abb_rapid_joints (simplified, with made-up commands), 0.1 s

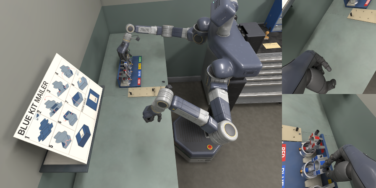R joints 38 78 -62 52 88 -76 -43, 646 -252 160, 0 0 -100, 64 77 0, 0, tips 7 38 125, 24 53 127, 7 45 72, -10 41 65, -21 40 57. L joints 78 87 -63 96 92 -96 -7, 419 372 241, -24 11 -96, -88 40 26, 12, tips 15 -27 124, 15 -65 125, 7 -43 74, -10 -40 66, -22 -39 60. Torso joints 590. Base. Camera 410 880 1074, 8 -64 -77, -100 -2 -9
T_ROB_R: MoveAbsJ [38.5,78.1,-62.2,52.1,88.1,-75.8,-43.4], v10, fine, tool0;
T_ROB_R: g_MoveTo 0.0;
T_ROB_R: Set_thumb [6.5,37.7,125.1];
T_ROB_R: Set_index [23.9,53.4,126.6];
T_ROB_R: Set_middle [6.6,44.6,72.0];
T_ROB_R: Set_ring [-9.7,40.9,64.8];
T_ROB_R: Set_little [-21.0,40.0,57.5];
T_ROB_L: MoveAbsJ [78.3,86.7,-62.8,96.3,92.4,-95.7,-6.6], v10, fine, tool0;
T_ROB_L: g_MoveTo 12.0;
T_ROB_L: Set_thumb [14.9,-27.3,124.0];
T_ROB_L: Set_index [15.5,-65.5,125.1];
T_ROB_L: Set_middle [6.6,-43.2,73.9];
T_ROB_L: Set_ring [-9.7,-40.2,65.8];
T_ROB_L: Set_little [-21.5,-38.9,59.6];
Set_torso [590.2];
Set_base [0.0,0.0,0.0];

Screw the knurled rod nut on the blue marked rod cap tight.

T_ROB_R: Set_thumb [13.7,42.6,123.9];
T_ROB_R: Set_index [20.3,48.4,124.0];
T_ROB_R: Set_middle [6.6,44.5,72.0];
T_ROB_R: Set_ring [-9.8,40.9,64.5];
T_ROB_R: Set_little [-20.6,40.0,57.5];
T_ROB_L: g_MoveTo 11.7;
T_ROB_L: Set_thumb [14.7,-27.2,124.0];
T_ROB_L: Set_index [14.5,-65.6,124.8];
T_ROB_L: Set_middle [6.5,-43.2,73.9];
T_ROB_L: Set_ring [-9.8,-40.3,65.9];
T_ROB_L: Set_little [-21.3,-38.8,59.6];
